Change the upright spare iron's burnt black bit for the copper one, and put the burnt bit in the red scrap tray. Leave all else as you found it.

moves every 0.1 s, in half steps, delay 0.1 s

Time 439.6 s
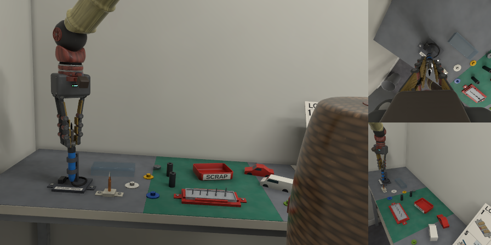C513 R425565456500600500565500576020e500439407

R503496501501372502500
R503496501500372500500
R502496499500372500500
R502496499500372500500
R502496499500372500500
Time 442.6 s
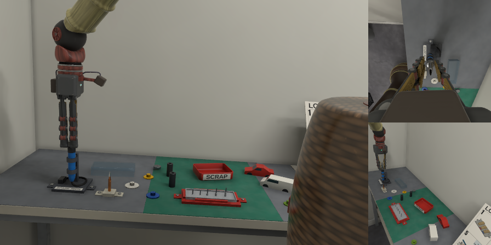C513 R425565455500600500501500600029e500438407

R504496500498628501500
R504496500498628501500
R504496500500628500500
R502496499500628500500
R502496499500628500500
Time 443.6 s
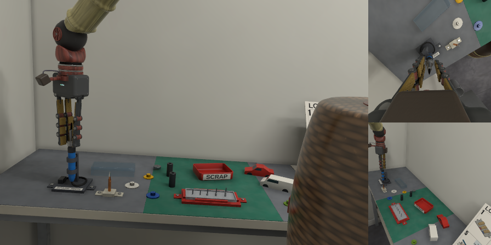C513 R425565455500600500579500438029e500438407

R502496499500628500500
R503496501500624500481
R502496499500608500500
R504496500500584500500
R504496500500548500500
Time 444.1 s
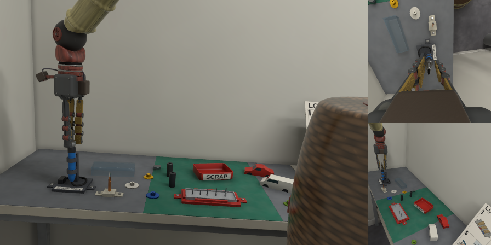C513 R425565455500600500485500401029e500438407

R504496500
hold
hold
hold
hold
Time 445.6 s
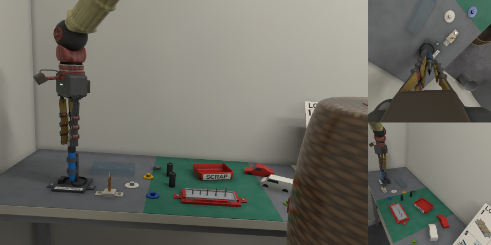C513 R425565456500600500576500435020e500438407

R504496500500370500500
R504496500500372500500
R504496500500372500500
R503496501500372500500
R503496501500372500500
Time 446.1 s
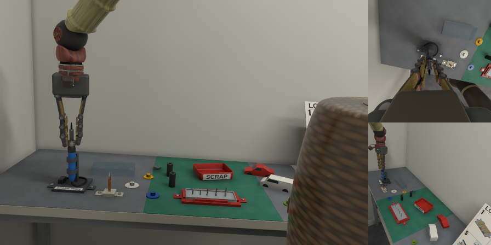C513 R425565456500600500592500540020e500438407

R503496501501372502500
R501496502501372502500
R501496502500372500500
R501496502500372500500
R500496500501372502500
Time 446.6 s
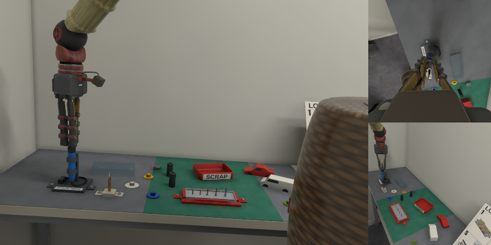C513 R425565456500600500505500600020e500439407

R500496500501372502500
R500496500500370500500
R500496500500370500500
R501496497499372503500
R501496497499372503500
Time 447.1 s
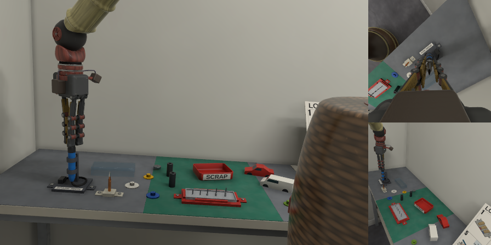C513 R425565456500600500412500548020e500439407

R501496497501372502500
R501496497501376502510
R501496497501392502500
R503496496498416501500
R503496496500452500500
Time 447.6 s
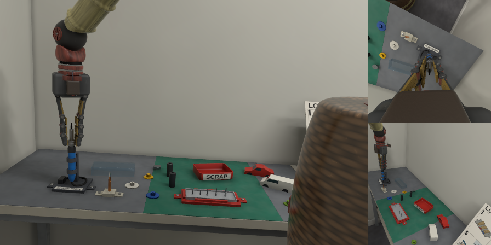C513 R425565456500600500415500447020e500438407

hold
R504496498501498502500
R504496500499504503500
R504496500498528501500
R503496501500558500500
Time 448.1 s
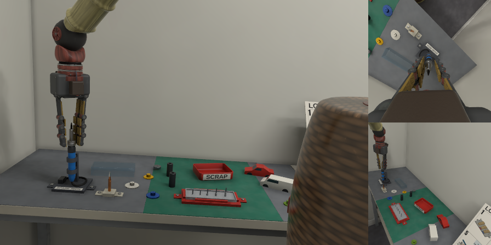C513 R424565455500600500428500431030e500438407

R503496501500592500500
R503496501500614500500
R504496500500626500500
R504496500500628500500
R504496498500628500500
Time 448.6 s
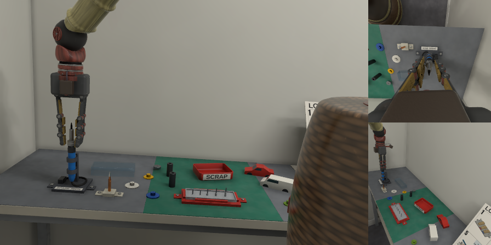C513 R424565456500600500400500502030e500438407

R502496499500628500500
R502496499500628500500
R504496500500628500500
R504496500498628501500
R504496500498628501500
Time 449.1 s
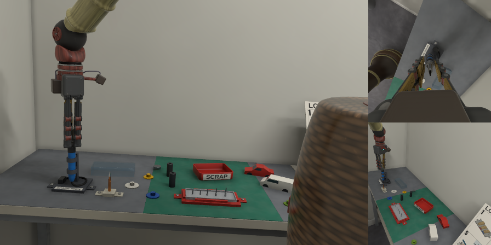C513 R424565455500600501458499591030e500438407

R504496500499628498500
R503496501499628498500
R502496499500628500500
R504496500500628500500
R506496499500628500500
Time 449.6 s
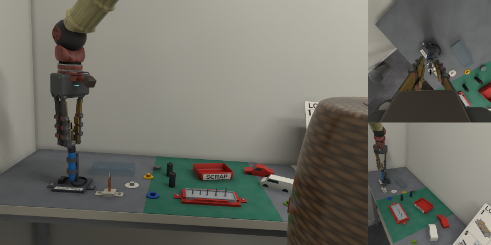C513 R424565455500600500563500578030e500438407

R504496500500628500500
R504496498500628500500
R502496499500628500500
R504496500500628500500
R504496500498628501500
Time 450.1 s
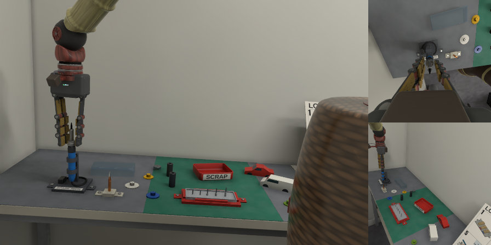C513 R425565455500600500598500478030e500438407

R504496500498628501500
R504496500500628500500
R504496500500628500500
R502496499500626500480
R502496499500608500500
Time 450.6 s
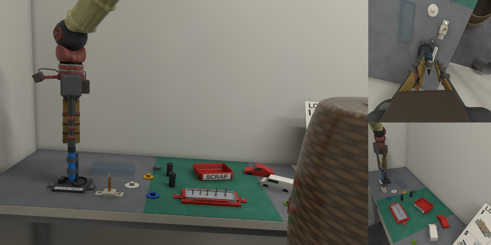C513 R425565455500600500524500403030e500438407

R503496501500582500500
R504496500500546500500
R504496500500518500500
R503496496500504500500
hold
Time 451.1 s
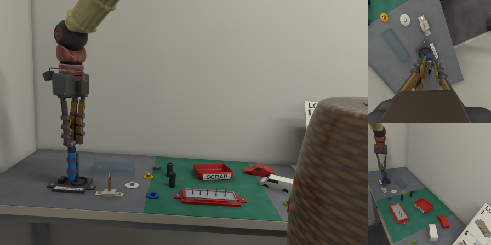C513 R425565456500600500464500407021e500438407

hold
hold
hold
R503496496500470500500
R503496496500438500500
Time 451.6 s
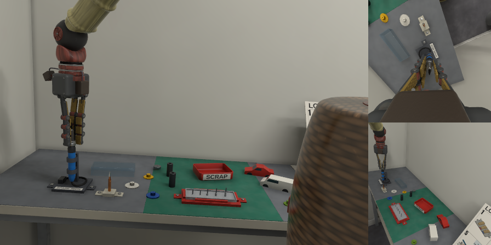C513 R425565456500600500463500407020e500438407

R504496498500406500500
R505496497500384500500
R505496497500372500500
R505496497500370500500
R506496499500372500500
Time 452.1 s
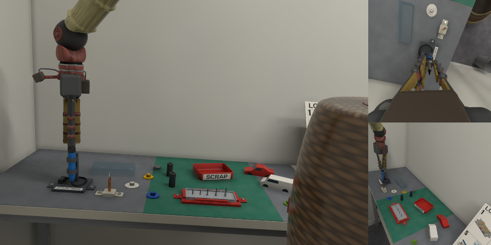C513 R425565456500600500541500409020e500438407

R506496499500372500500
R504496500501370502500
R504496500501370502500
R504496500500370500500
R503496501500372500500
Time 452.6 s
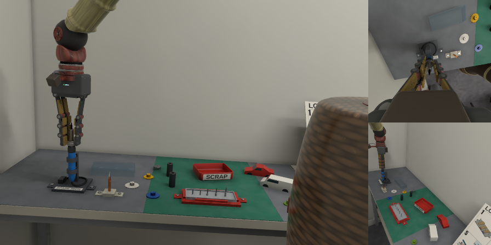C513 R425565456500600500600500497020e500438407

R503496501500372500500
R503496501500372500500
R503496501500372500500
R501496502500372500500
R501496502500372500500
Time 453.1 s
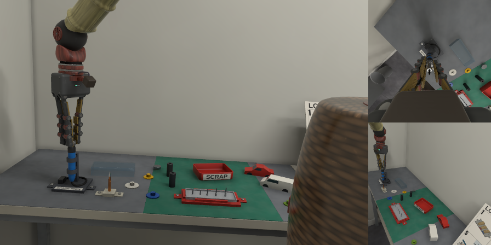C513 R425565456500600500547500588020e500438407

R501496502501372502500
R500496500501372502500
R500496500500370500500
R500496500500370500500
R500496500501372502500
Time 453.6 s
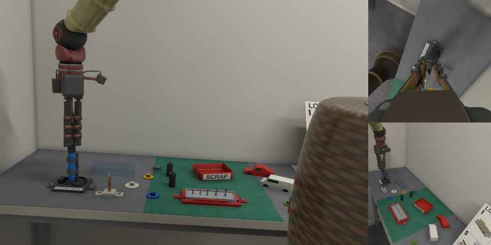C513 R425565456500600500442500581020e500439407

R501496497499372503500
R501496497499372503500
R501496497501372502500
R501496497501376502510
R501496497501392502509
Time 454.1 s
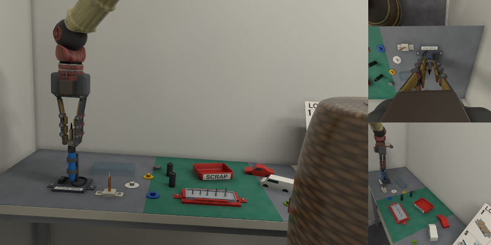C513 R425565456500600500401500484020e500438407

R501496497501416502500
R501496497500452500500
hold
R504496500498498501500
R506496499499504503500
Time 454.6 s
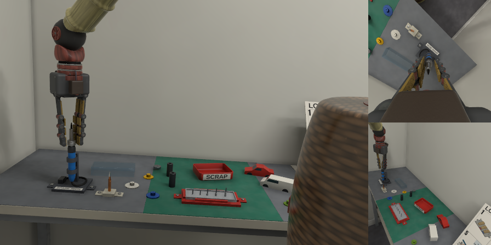C513 R424565455500600500428500430029e500438407

R506496499501528502500
R504496500500558500500
R502494499500592500500
R503496501500614500500
R503496501500626500500
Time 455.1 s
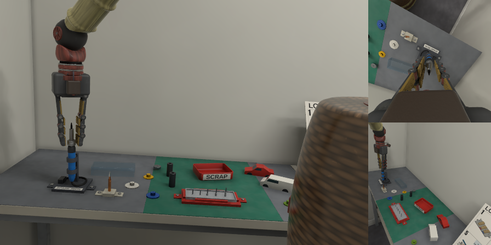C513 R424565455499600500408500460029e500438407

R504496500500628500500
R503496501500628500500
R504496498500628500500
R504496498498628501500
R504496498498628501500
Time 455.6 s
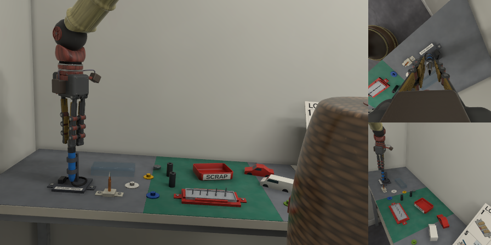C513 R425565455500600501423499564029e500438407

R504496500500628500500
R503496501499628498500
R503496501500628500500
R504496500500628500500
R504496500500628500500
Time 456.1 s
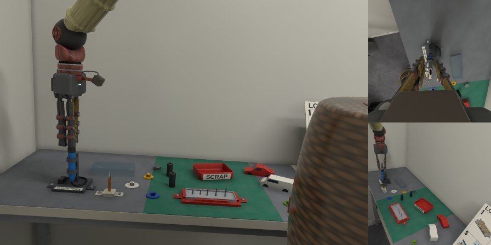C513 R424565455500600500523500597029e500438407

R504496498498628501500
R504496498498628501500
R504496500500628500500
R504496500500628500500
R504496500500628500500
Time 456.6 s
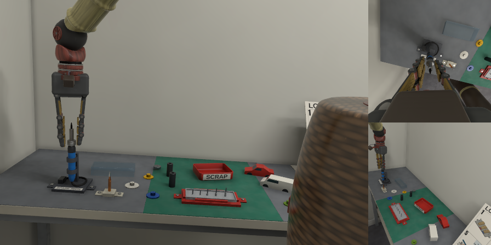C513 R425565455500600500597500523029e500438407

R504496500498628501500
R503496501500628500500
R503496501500628500500
R504496498500628500500
R504496498500628500500
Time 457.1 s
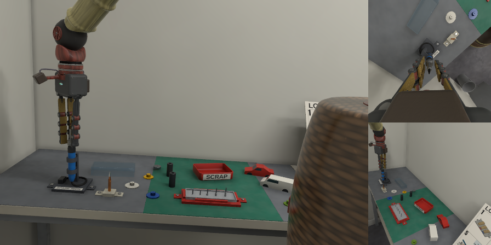C513 R425565455500600500563500423029e500438407

R504496498500626500481
R503496501500608500500
R503496501500582500500
R504496500500548500500
hold
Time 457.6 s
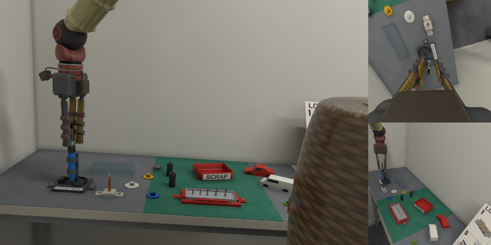C513 R425565455500600500472500404027e500438407

hold
R503496496
hold
hold
hold
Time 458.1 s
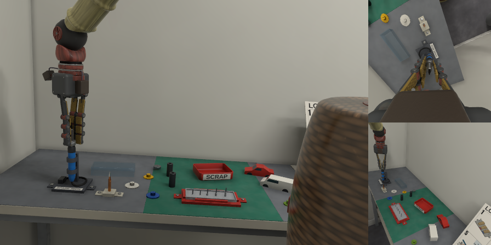C513 R425565456500600500464500407020e500438407

R503496496498470501500
R503496496498438501500
R504496498500406500500
R505496497500386500500
R505496497498372501500
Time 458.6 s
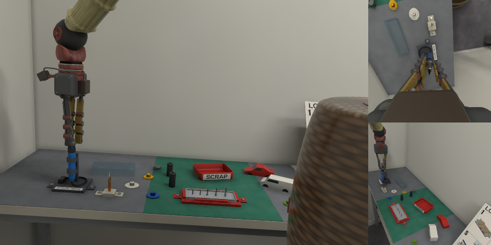C513 R425565456500600500498500400020e500438407

R505496497498370501500
R505496497500370500500
R504496500500370500500
R504496500498370501500
R504496500498370501500
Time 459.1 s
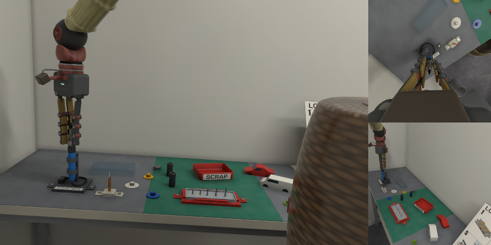C513 R425565456500600500588500453020e500438407

R504496500500370500500
R504496500500370500500
R503496501500372500500
R503496501500372500500
R503496501501372502500
